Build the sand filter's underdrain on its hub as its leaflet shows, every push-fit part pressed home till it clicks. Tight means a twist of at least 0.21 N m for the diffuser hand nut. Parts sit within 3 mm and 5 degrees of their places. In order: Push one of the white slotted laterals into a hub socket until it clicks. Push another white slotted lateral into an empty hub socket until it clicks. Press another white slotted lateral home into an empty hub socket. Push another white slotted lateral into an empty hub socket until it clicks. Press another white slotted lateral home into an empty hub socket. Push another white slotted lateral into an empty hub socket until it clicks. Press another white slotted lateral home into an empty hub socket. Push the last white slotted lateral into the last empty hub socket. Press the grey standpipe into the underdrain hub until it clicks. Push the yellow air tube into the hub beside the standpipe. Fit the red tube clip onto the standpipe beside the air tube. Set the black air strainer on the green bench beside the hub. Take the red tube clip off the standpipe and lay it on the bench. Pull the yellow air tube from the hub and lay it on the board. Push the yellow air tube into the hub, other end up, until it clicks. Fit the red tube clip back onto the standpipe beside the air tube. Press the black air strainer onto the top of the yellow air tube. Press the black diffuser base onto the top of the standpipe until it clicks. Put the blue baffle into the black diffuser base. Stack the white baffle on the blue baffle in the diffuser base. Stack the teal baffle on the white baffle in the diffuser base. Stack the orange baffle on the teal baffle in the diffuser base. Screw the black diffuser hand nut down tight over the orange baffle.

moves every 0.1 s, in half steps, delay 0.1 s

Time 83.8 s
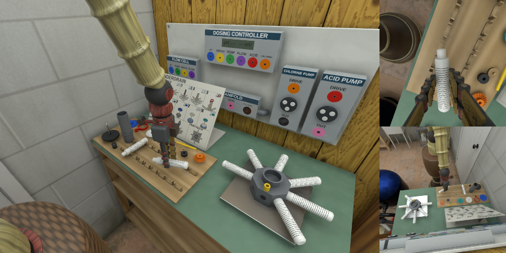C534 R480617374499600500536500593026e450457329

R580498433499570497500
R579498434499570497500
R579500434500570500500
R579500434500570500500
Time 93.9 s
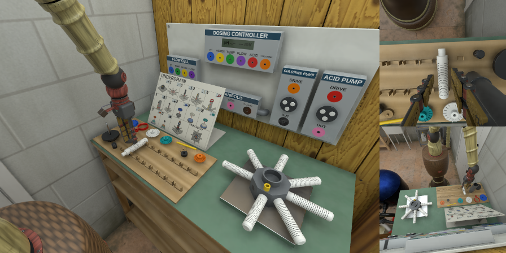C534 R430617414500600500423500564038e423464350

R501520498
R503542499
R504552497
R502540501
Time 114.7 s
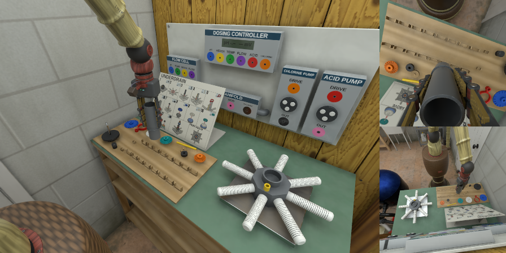C534 R464594408500600500407499536048e437452336

R618486429499526497500
R620486430499524497500
R620486430500524500500
R619486431500526500500
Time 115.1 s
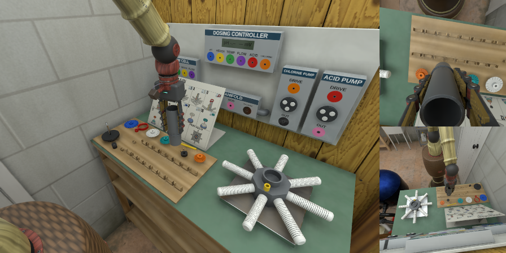C534 R488592394500600500414499551048e447450328

R619486431498526499500
R618486429499526497500
R618486429499524497500
R617486431499524497500
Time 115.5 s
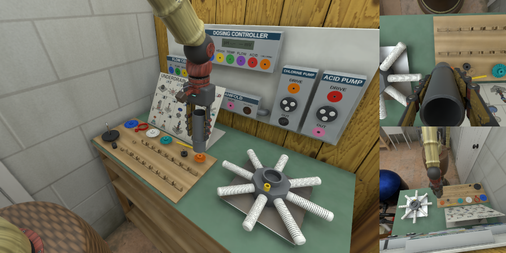C534 R511589380499600501425499566048e457451322

R617486431498526499500
R615486430498526499500
R617484431499526497500
R617488431499524497500
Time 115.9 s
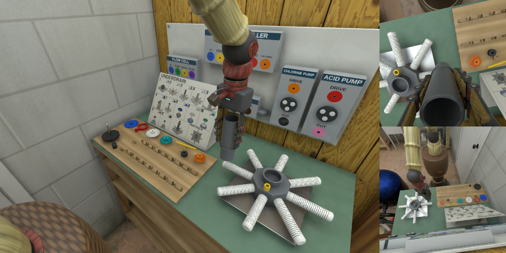C534 R535587367499600500438499578048e468453316

R614490431499524497500
R607494437499524497500
R593498443499522497500
R568504458499516497500
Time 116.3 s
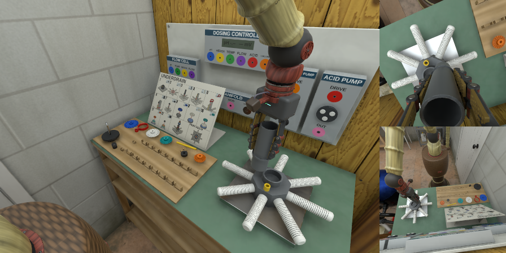C534 R557586354499600500451499587048e480459312

R542508474499510497500
R519506489
hold
hold
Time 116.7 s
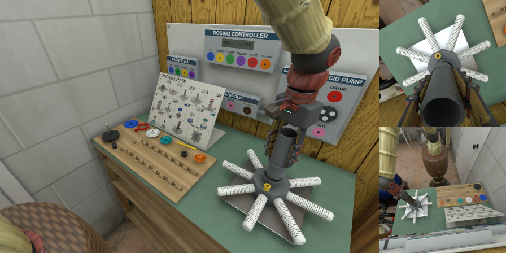C534 R563588351500600500455500589048e483461311

R496496498500500500500
hold
R497502501
R495512506
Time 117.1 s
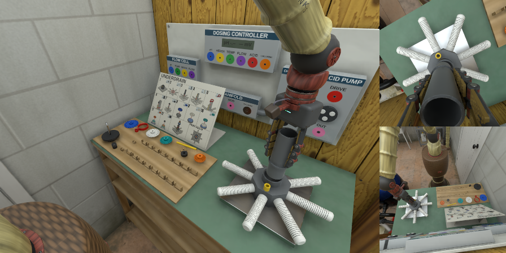C534 R563589351500600500455500590048e483462311

R494518508500498500500
R494514504
R496508500
R496508498501500498500
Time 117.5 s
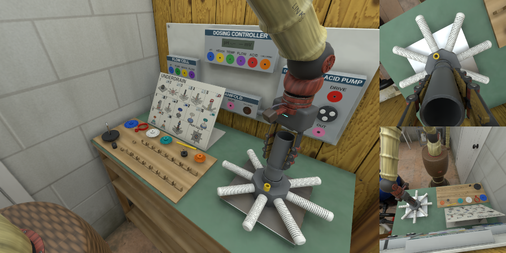C534 R562592352500600500455500589048e484463312

R496508498
hold
hold
R498494499
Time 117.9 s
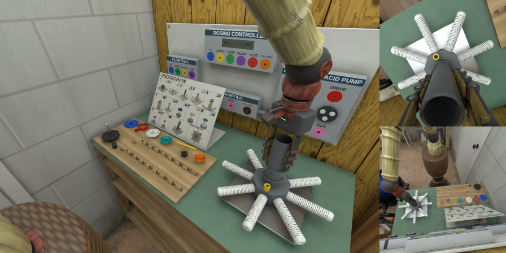C534 R562594352501600500455500589048e485464312

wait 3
R496494500
hold
hold
R496496500
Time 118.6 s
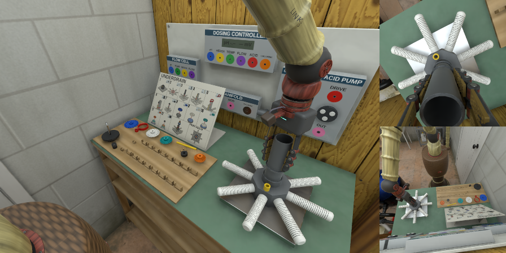C534 R562594352501600500455501589048e485464312

hold
hold
R496508500
R496518500
R496522500
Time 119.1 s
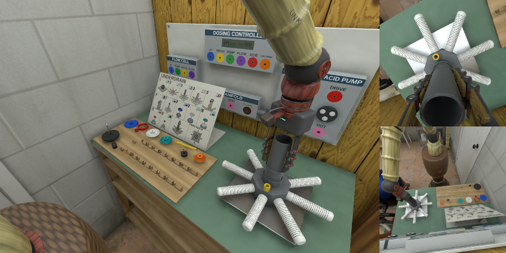C534 R562596352501600499455501589049e485465313

R498518499
R496520498
R495526497
R494536499
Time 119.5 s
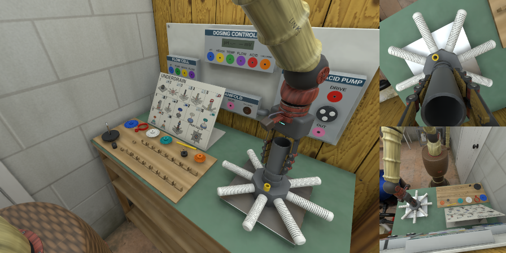C534 R562598352501600500455500589049e486466313

R492542498
R492542498
hold
R488534496
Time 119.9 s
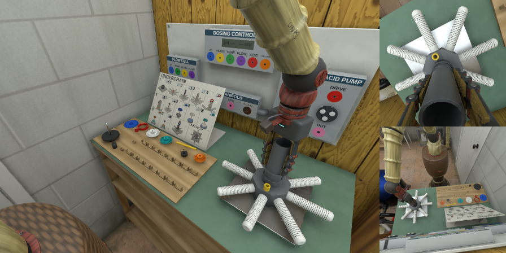C534 R563599352502600500455501589049e487467314

Re518510509
hold
hold
hold
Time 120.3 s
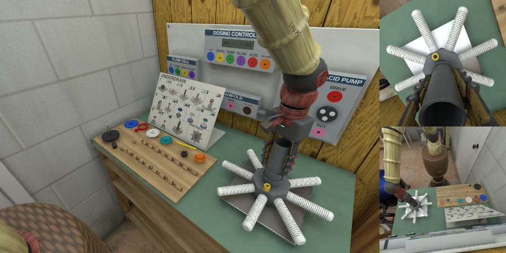C534 R563599352501600500455500589048e488467314

R490520497
R490506497
R492502498
R492498498
R492496498
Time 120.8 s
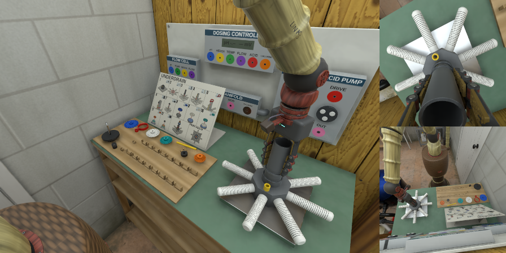C534 R563599352501600500455500589048e487466313

R492494498
hold
R492492498
hold
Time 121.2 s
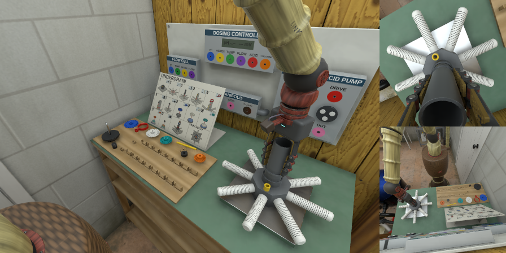C534 R563599352501600500455500589048e487466313

hold
R492494498500500500510
hold
hold
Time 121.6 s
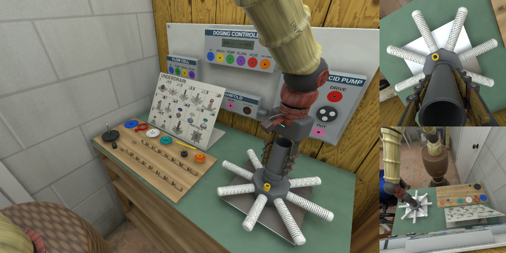C534 R563599352501600500455500589050e486465313

R494494499
hold
hold
R498488499
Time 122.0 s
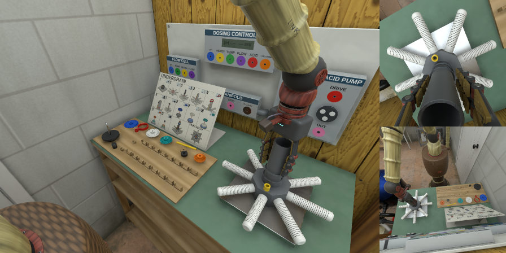C534 R562599352501600500455500589059e486466313

R496472498
R496446500
R496422498
R498400499
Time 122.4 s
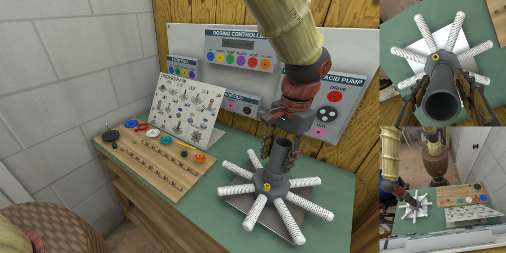C534 R562590352501600500455500589058e483461312

R496388498
R492382503499506502500
R485378513499516502500
R465400534499524502500
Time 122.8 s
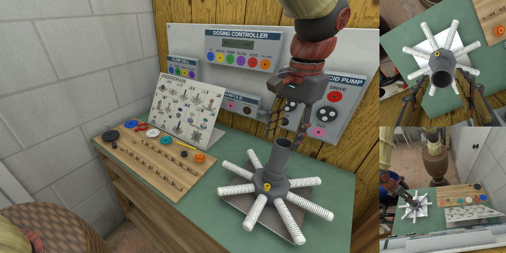C534 R561567353501600500459500591058e476452308

R438444558500528500500
R418496576500532500500
R415536581500532500500
R422560577501532503500
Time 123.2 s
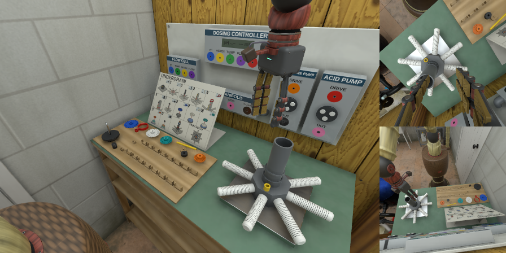C534 R547563366501600499479501598058e468449313

R425574570501532503500
R426574568502532501500
R424574567502532501500
R423572569503532499500
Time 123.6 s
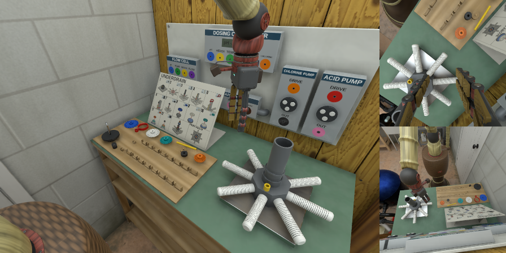C534 R533579381500600499502501600058e466453322

R425576570502532501500
R427576571502530501500
R427576571504530502500
R425574570504532500500
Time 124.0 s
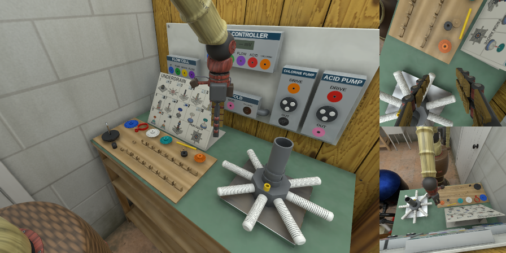C534 R518595395500600499523501597058e463460333

R426572568503532499500
R430570566502530501500
R436566562502528501500
R448554550502524501500
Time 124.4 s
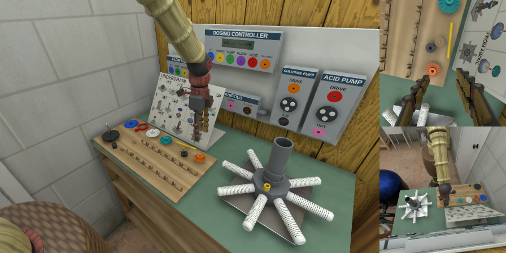C534 R504610409500600499544501590059e460469345

R463538535503516499500
R478518518503510499500
R490504506
R498498499
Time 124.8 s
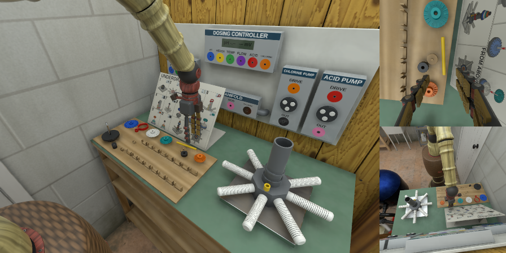C534 R498615414501600499551500586058e458473349

hold
hold
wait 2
R502498496
hold
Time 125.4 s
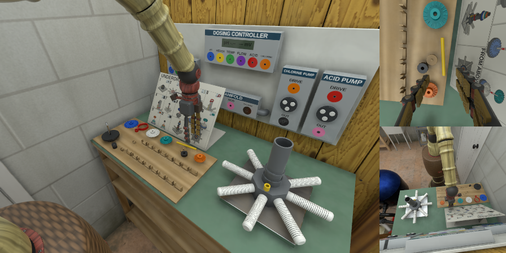C534 R498615414501600500551500586059e458473349

R502498496
hold
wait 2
R501506498502500501460
R500516500502500501460
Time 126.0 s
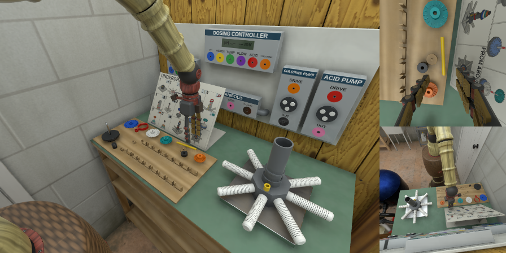C534 R499616414500600500551500586059e459473349

R500524500500500500460
R499524502500500500500
R500522500500500500460
R498522499
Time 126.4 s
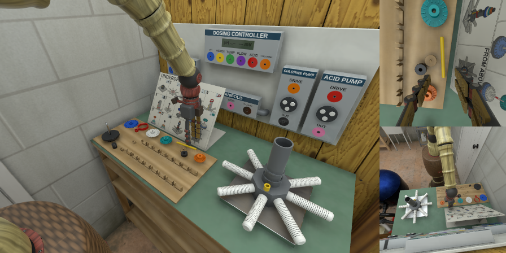C534 R499621415500600500551500586046e460477351

R498524499
R498524499502500501500
R500522500
R500522500
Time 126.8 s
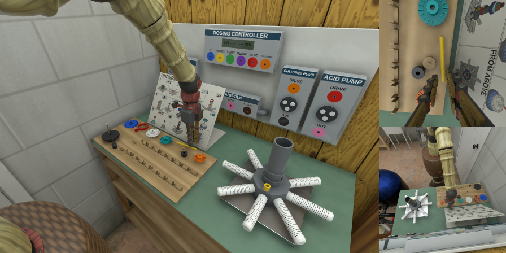C534 R499626415500600500551500586016e461480353

R500520500
R501518498
R499516497
R500516496
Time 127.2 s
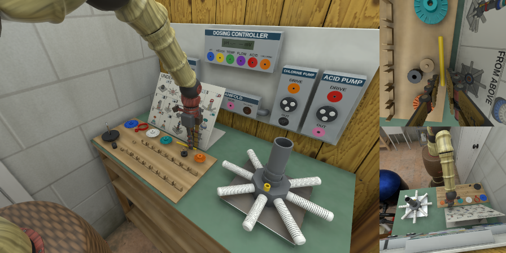C534 R499631415500600500551500586016e462483354

R499508497
hold
hold
R501502498500500500484
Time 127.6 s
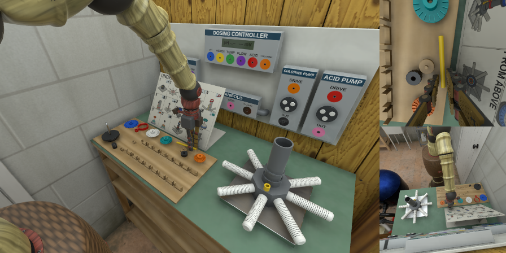C534 R499632415500600500551500586016e462484355

hold
hold
hold
hold
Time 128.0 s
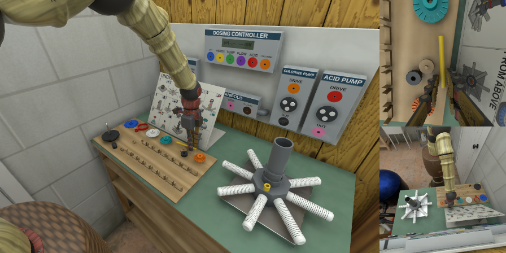C534 R499632415499600500551501586016e462485355

hold
hold
hold
hold
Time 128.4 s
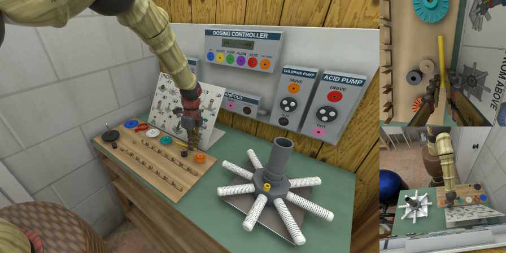C534 R499633415499600499551501586009e462485355

hold
R501494498
R499482497
R507464486503496499500
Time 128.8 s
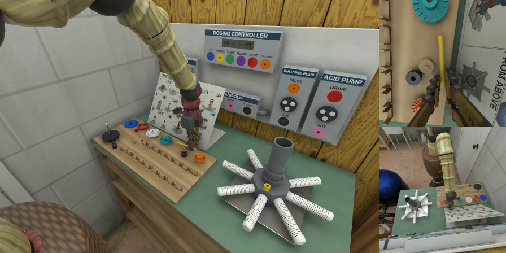C534 R499632415500600500551500586008e462484355

R520446468503488499500
R538436441505478494500
R553434419510470489500
R563436404516464481500
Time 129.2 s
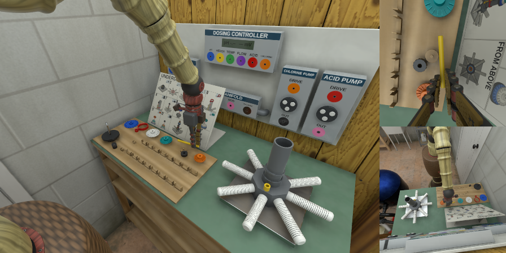C534 R504622408502600504542496591008e462472344

R567440401520462474500
R566444403521464466500
R562450410520468459500
R560452416519470453500
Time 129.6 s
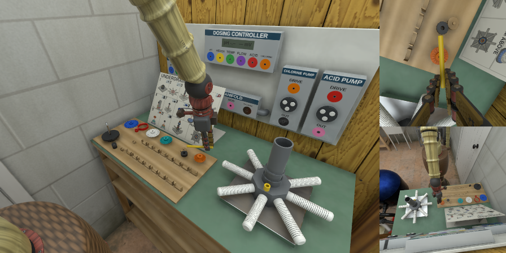C534 R517611388518596521515476596008e461459325

R558454419516474450500
R557454421515476447500
R559456417513480442500
R554458422510484438500
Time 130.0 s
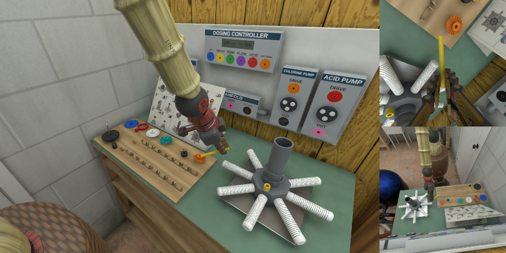C534 R529602373544581538487464592008e458455311

R549460428506490438500
R548460434504492437500
R545464435502494436500
R543466436501494436500
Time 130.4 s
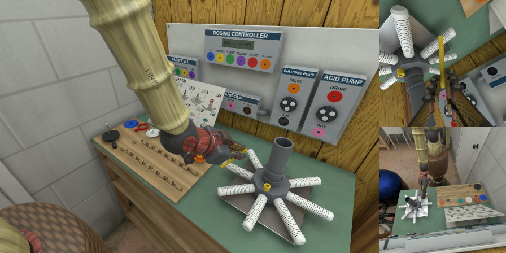C534 R539594359570555547464470588008e461460305

R542468438501496436500
R540472442500498437500
R536476446500502442500
R529484454498504450500
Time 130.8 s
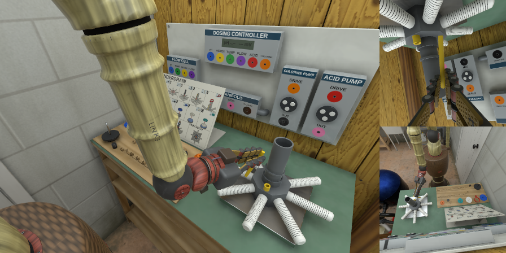C534 R548589347584521549452488587008e470474302

R519494467499506462500
R511500478499504475500
R503502490500502487500
hold
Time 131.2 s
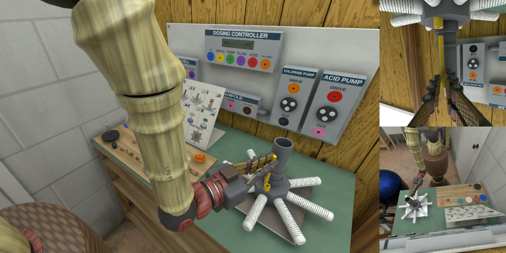C534 R552588341588501547453500588008e476484302

Re546498525
Re546494525
Re540496522
hold
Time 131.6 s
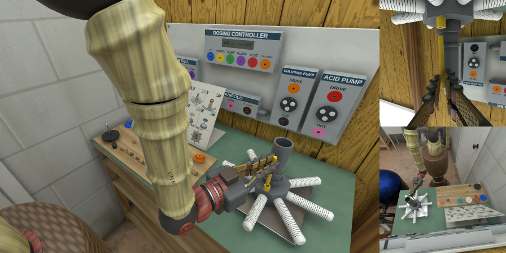C534 R552588341588500547453500588008e478484302

Re535500520
hold
R501504503
R504514504503500499500
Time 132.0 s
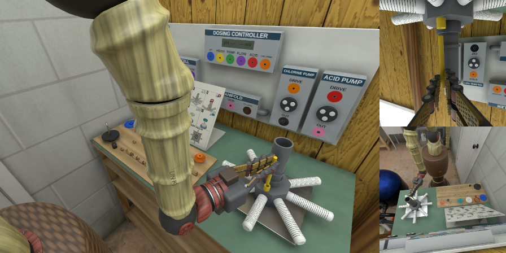C534 R552588341588500547453500588008e479484303

R503518504
R499514502
R498508499
R496512498
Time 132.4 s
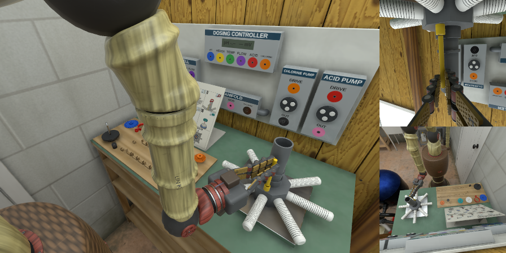C534 R553592342588500547453499588008e481488304

R496508498
Re492506503
hold
hold
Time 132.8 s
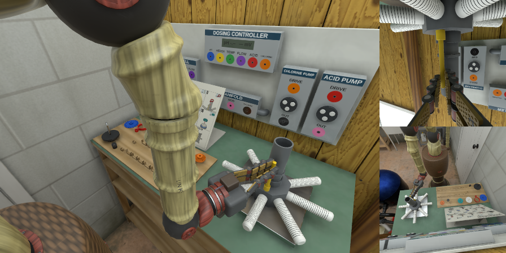C534 R553594341588500547453499588008e481490304

hold
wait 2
R494498499
hold
hold
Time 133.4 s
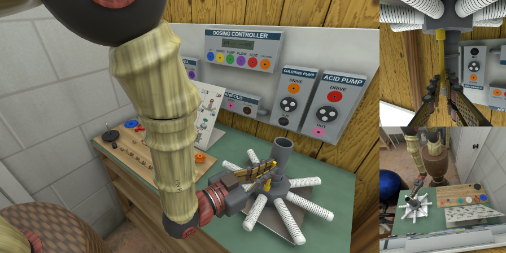C534 R553594341588499547453500588008e481490304

hold
R496502500
R496508500
R496512500
R496510500501500503500
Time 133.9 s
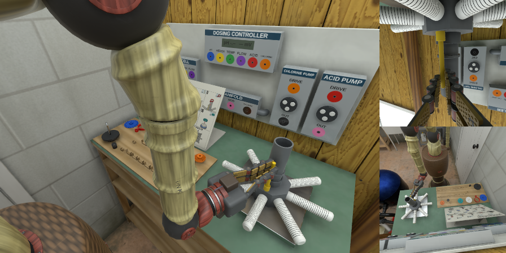C534 R553595342588499547453500588008e482492305

R496508500500500504500
R496508500
R496512500497500505500
R496514500
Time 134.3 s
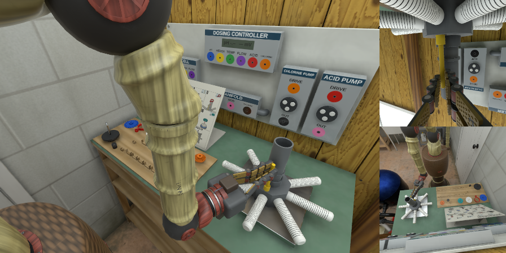C534 R553596342588499547453499588008e482492305

hold
hold
hold
R494508499
R494504499501498503500
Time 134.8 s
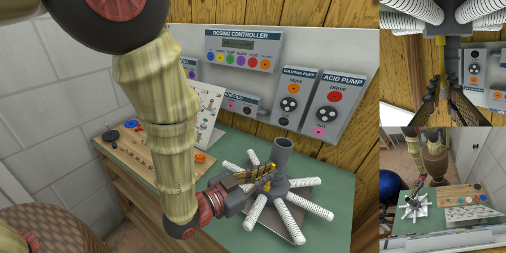C534 R553596342589500546454500589008e482492305

R494502499
R494498499502500501500
R494496499
R494494499501500498500
